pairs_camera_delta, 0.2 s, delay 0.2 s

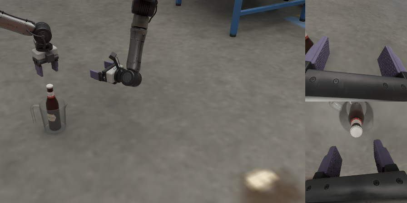R -458 -137 1602, -4 83 55, 72 -36 59, 62. L -242 -149 1698, -86 -27 44, 52 -46 72, 94. Base. Camera 1109, 4 -83 -55

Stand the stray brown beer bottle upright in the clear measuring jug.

done
